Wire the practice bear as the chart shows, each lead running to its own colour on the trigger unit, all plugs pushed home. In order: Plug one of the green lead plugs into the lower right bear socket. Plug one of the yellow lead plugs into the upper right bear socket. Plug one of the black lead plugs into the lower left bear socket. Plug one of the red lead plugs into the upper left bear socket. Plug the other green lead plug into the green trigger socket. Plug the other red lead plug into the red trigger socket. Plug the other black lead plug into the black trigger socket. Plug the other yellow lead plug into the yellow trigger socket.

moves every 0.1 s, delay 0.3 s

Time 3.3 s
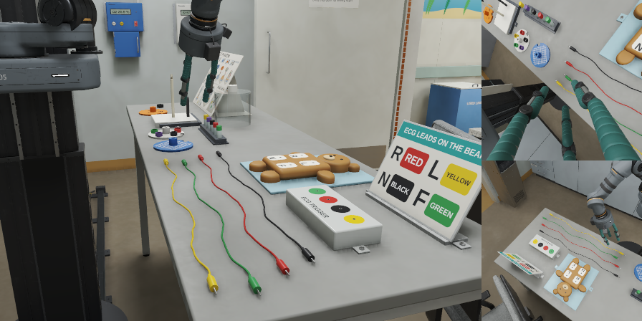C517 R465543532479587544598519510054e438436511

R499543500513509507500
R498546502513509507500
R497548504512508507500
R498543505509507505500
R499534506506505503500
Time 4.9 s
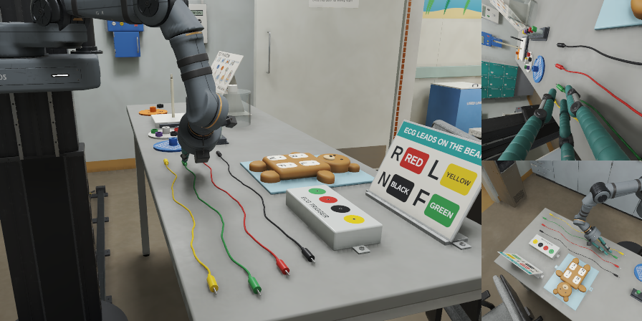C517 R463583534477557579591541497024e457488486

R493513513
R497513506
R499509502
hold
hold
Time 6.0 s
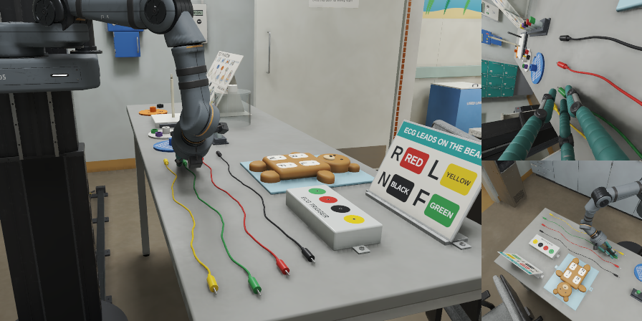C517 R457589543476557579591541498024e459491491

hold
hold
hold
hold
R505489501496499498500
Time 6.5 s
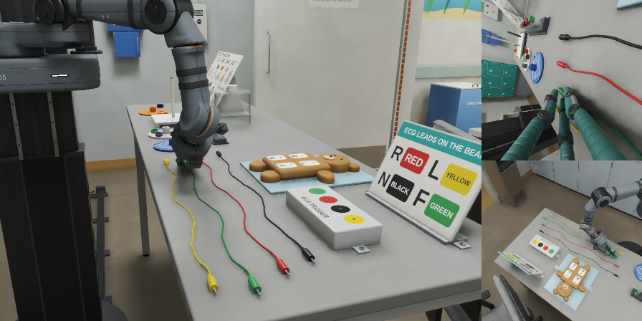C517 R457590543476557578591541499016e459491491

R509476500492498495500
R513469497489496493500
R518469495487495492500
R524476493486495492500
R527483493486496492500
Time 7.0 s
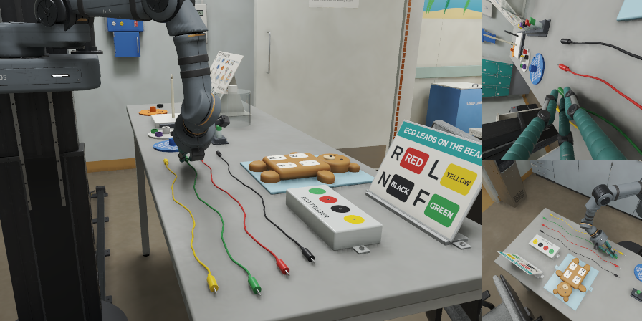C517 R459585543477563574593537497015e459482494

R529488492486496492500
R530491491485495491500
R530492491485495491500
R530492491485496491500
R531492491485496491500
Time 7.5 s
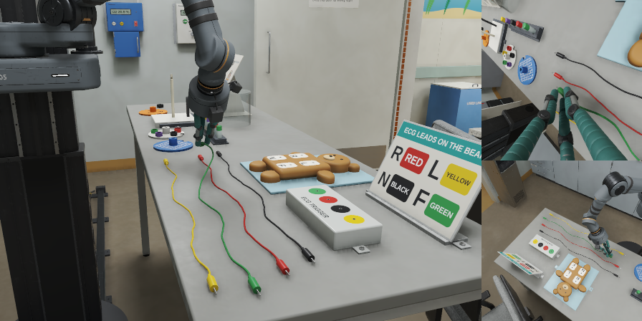C517 R472573539484583554598521497015e456460506

R530492491485496491500
R530492490485496491500
R530493490485496491500
R530493491485495491500
R530493491485495491500
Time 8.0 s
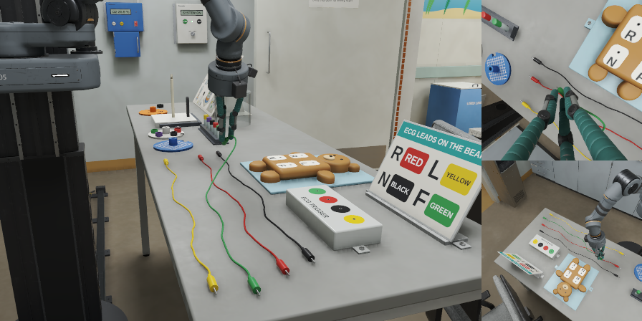C517 R489568535495596528600504502015e454452518

R531492490485496490500
R531493489485496490500
R529494489485496491500
R528497489484496491500
R527501489484496491500
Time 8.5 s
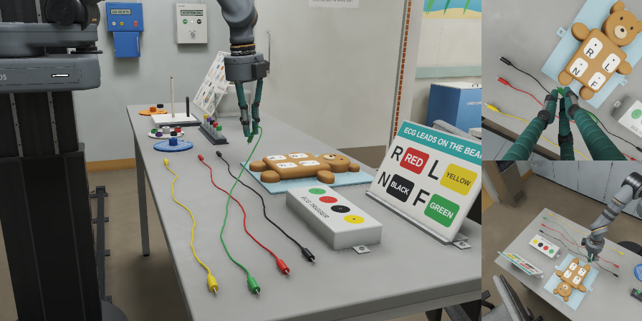C517 R505564530511599502599489511015e453451529

R525506488484496491500e504515524
R523512487484496490500
R519517487485496491500
R515519489487496492500
R510518490489497493500
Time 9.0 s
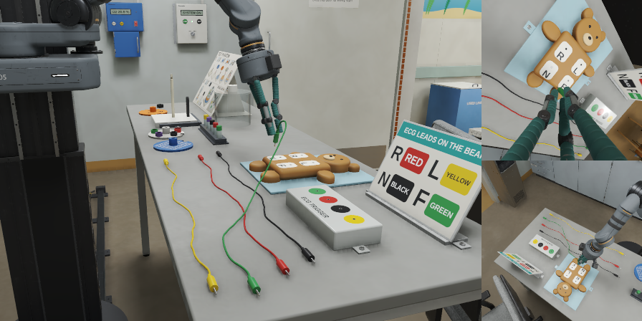C517 R521563524528593477594477524015e455455539

R505511494
R500505498497500499500
R499502498499500500500
hold
hold
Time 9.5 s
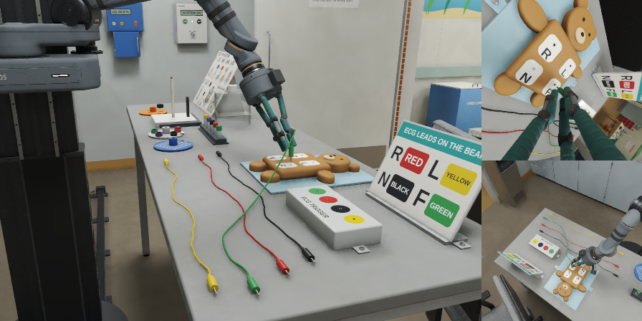C517 R528571520542582461589471534015e457467547

R499500500
hold
hold
hold
R500505502498500500500
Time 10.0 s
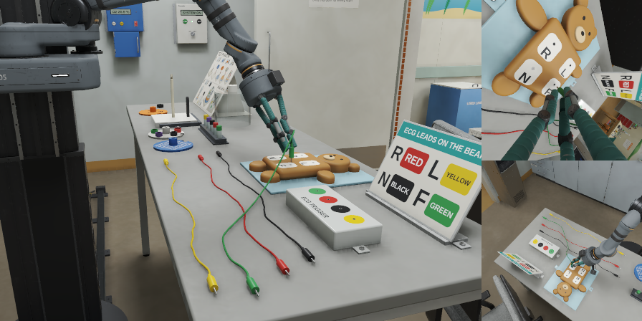C517 R528572519542582461589471535015e457468548

R500509503497500500500
R500510503e505508503
R500509501499500500500e505505499
hold
hold
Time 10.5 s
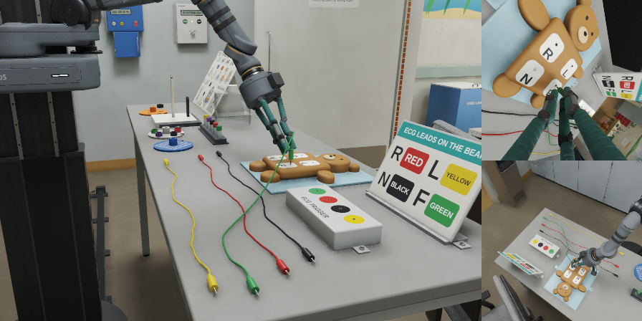C517 R528574520542581459589472535015e458470549

hold
hold
R500506500
R500511500501500501500
R500512500
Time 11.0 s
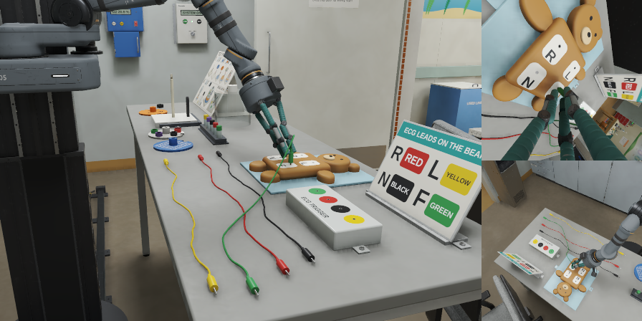C517 R528576520542581458589472536015e459471549

R500510500
R500509500
R500509500502500502500
hold
hold
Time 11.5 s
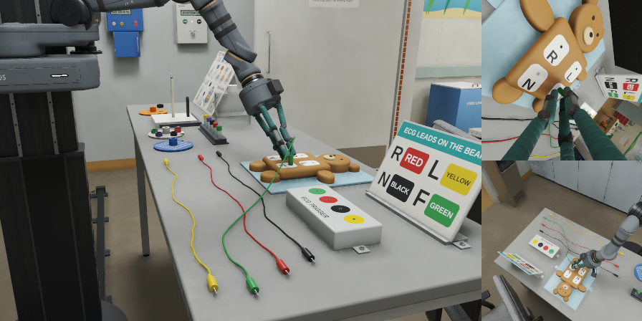C517 R528578520542581458589472535015e459473549

R500510500
R500511500
hold
R500510500
R500505500500500501500
R500499499
R500498499
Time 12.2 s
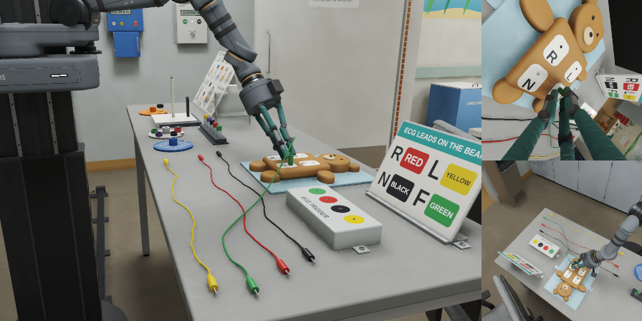C517 R528578520542581458589472535015e460473549

R500498499500500500500
hold
hold
R500498500499500500510
R500498500499500500509
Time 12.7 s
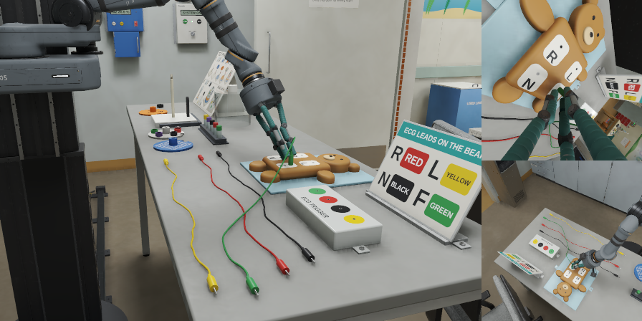C517 R528578520541581459589473535015e459472549

hold
hold
R499499502
R495491506
R489481510501500500500
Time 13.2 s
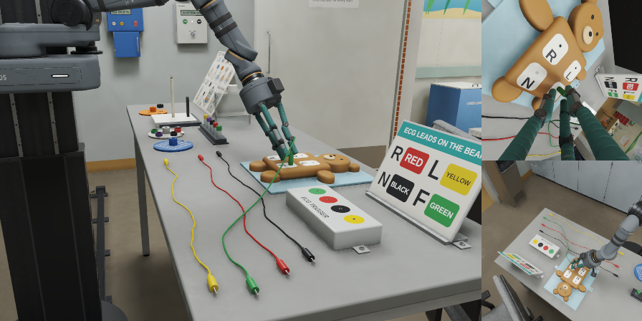C517 R528577520541581458589473535024e459472549

R481474513503501501500
R476474514506502504500
R471480511510503507500
R469486506513505509500
R469492503515505510500
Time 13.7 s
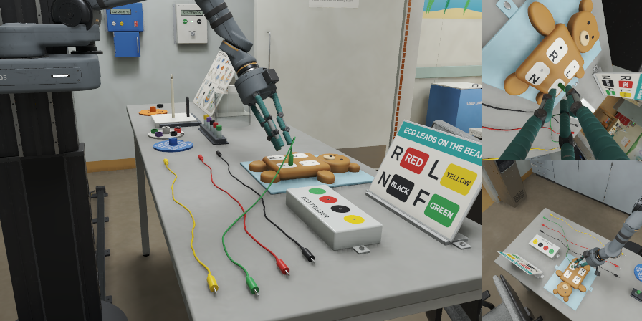C517 R523570524541582460590472535024e455463551

R470495504516505510500
R470496504517505510500
R470497504517505510500
R471498503517505510500
R471499503517505510500
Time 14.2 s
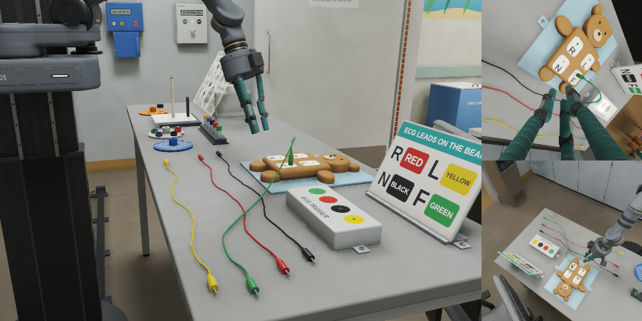C517 R508562528526594477595479522025e450448543

R471500504517504510500
R472500504517504509500
R471500504517505509500
R471501503517505510500
R472502503516505510500
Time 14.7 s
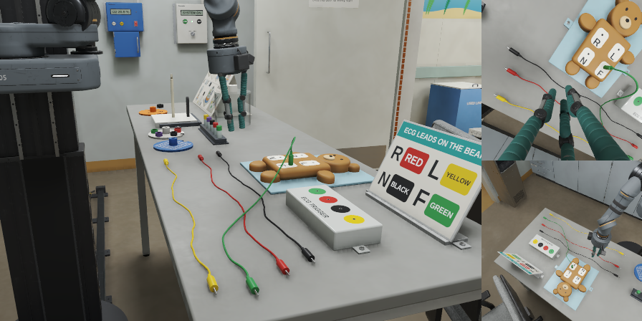C517 R492560529509600503599491509025e447442528

R472504503516505509500
R472507503517505509500
R472509502517505509500
R473512502516505509500
R472515502516505509500
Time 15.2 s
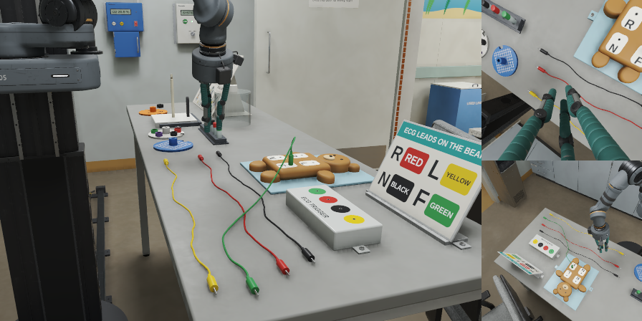C517 R477561531494595531600507499025e447444513

R472519502516505509500
R472523502515505509500
R472527501515505509500
R473529501515505508500
R476527501513504507500
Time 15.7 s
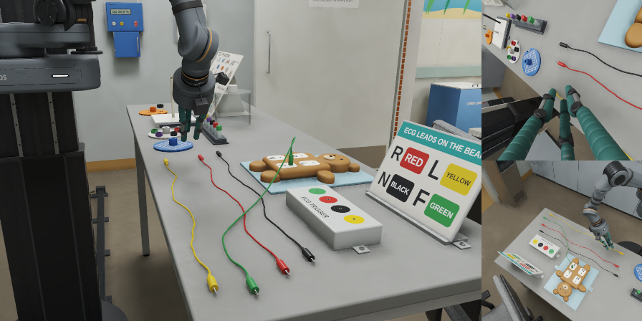C517 R461569532483579559597525495025e451456496

R481521501510503506500
R489512501505502503500
hold
hold
hold
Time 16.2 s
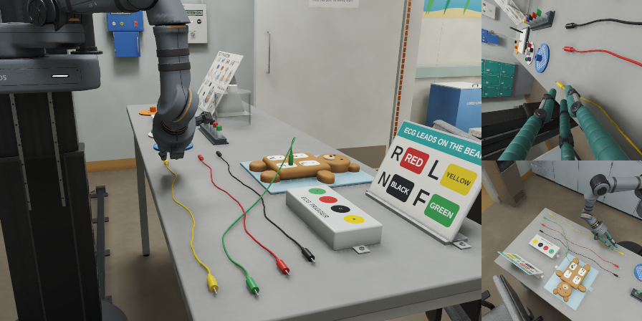C517 R448583533478558578591540496024e453482480

hold
R498502508
R495504517500499501500
R494505522
R494506522
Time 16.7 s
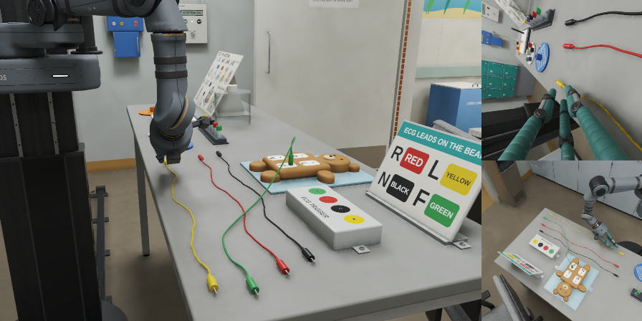C517 R447584533478558579591541496025e453483479

R495508518
R497510512
R498511507
R499511504
hold
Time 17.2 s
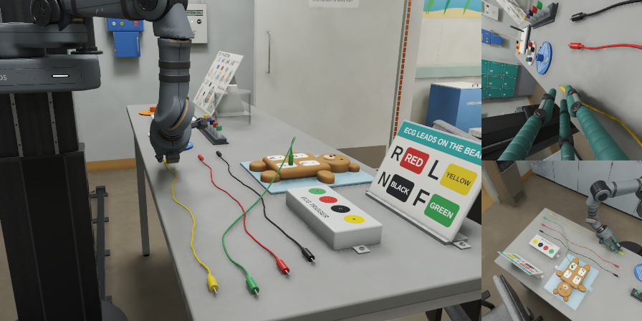C517 R444587543477557579591542497025e457485486

R500506501
R500506501499499500500
hold
hold
R500505502499499499490
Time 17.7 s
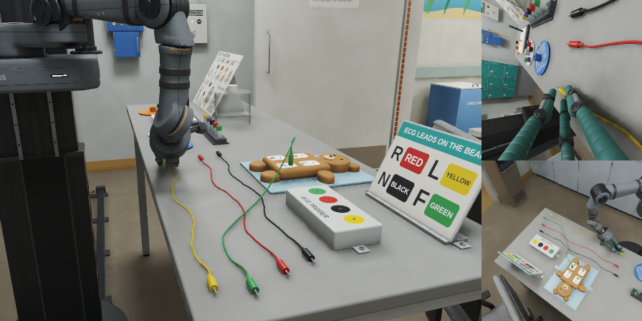C517 R443589545477557579591542497024e457489487

R500505502499499499490
R500505502499500500490
R501504502499500500480
R502503502
hold
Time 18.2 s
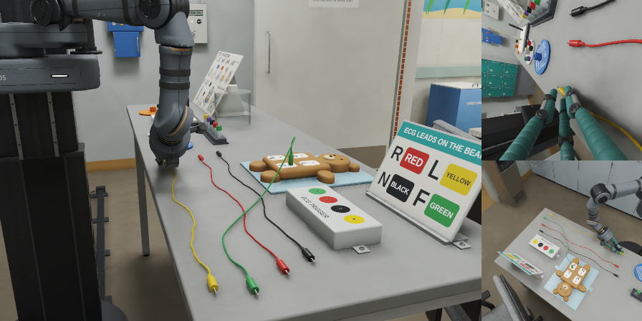C517 R443590544476557579591541497017e457489487

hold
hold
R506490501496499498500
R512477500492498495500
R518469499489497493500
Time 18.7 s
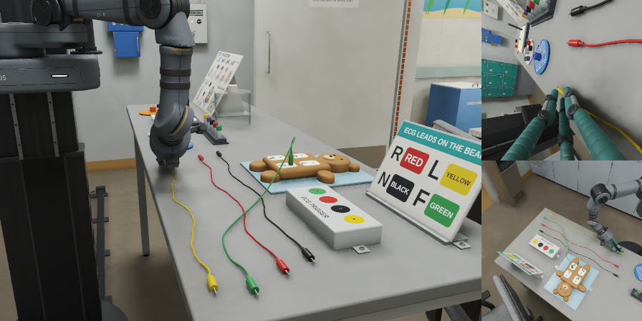C517 R443590545476557579591541497015e457489487

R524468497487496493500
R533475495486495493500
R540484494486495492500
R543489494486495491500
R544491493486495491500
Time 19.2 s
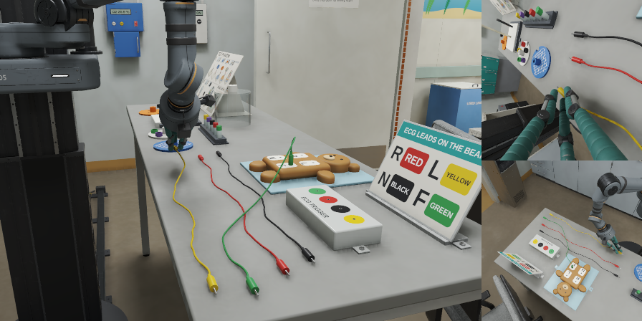C517 R453577544480573565595530495017e457467497

R544491493485496491500
R544492492485496491500
R544492493485496491500
R545492493485496491500
R544492493485495490500
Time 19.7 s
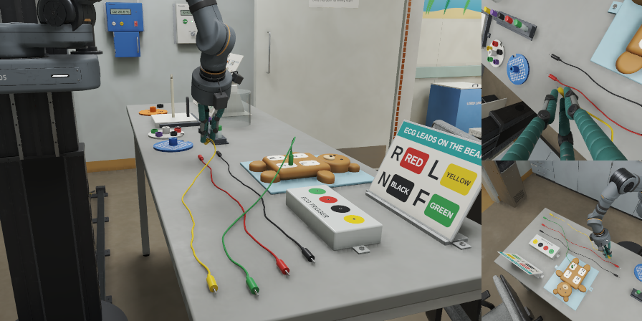C517 R476571540489590541599513498015e454454512

R544493492485495490500
R544493492485496491500
R544493492485496491500
R545493491484496490500
R544493491484496490500
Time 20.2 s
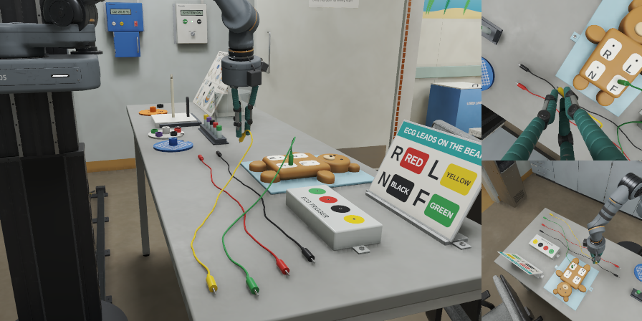C517 R501566536502599515600497505015e455453524

R544493492484496490500
R543495491484495491500
R539500490485495491500
R535506489485496490500
R529514487484496490500
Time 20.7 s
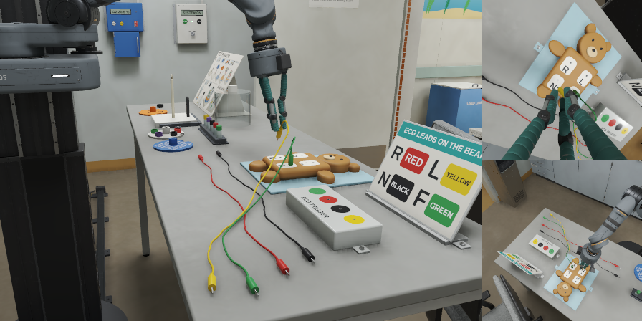C517 R525562532519597488597483516015e458460535

R524520487484495491500
R518522489486496492500
R511520491490497494500
R504513494494498496500
R500506496
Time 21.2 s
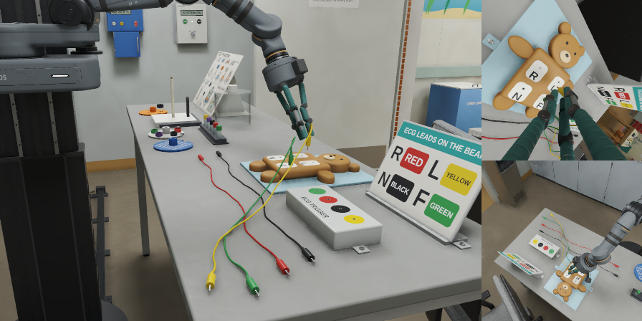C517 R541567527536586465592473530015e463474544

hold
R499501499500500501500
hold
hold
hold
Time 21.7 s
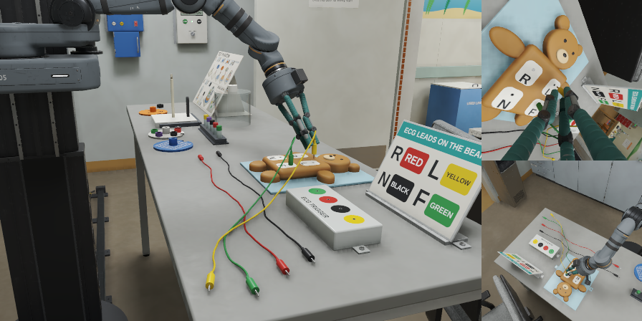C517 R543571525542582460589471534015e463479546

R499504501498500501500
R499508502497500501500
R500509502497500500500
R501507500
R500507499
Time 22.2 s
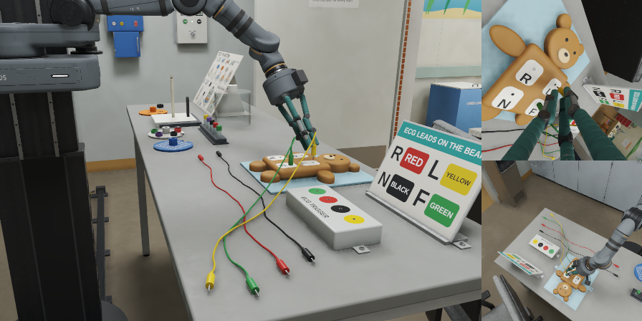C517 R543573525540582459590473535015e464480547

R500506499
R500505499
R500504499
hold
hold
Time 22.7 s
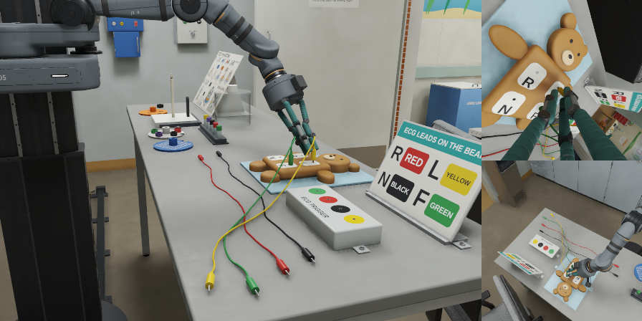C517 R543576525541580457590473535015e464485548

R500507500501500501500
R499512500
R499513501501500502500
R499512501
R499510500
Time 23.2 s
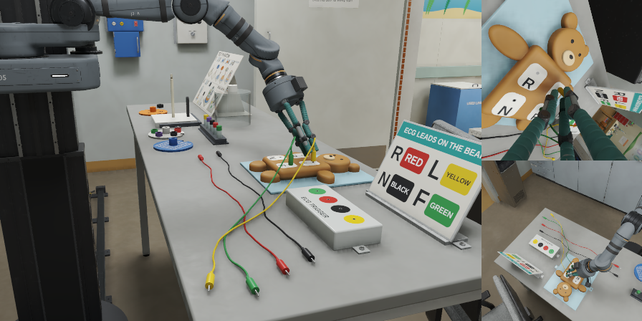C517 R543577525541581457590473535015e464486548

hold
hold
R499511501
R499512501
hold
R499511501
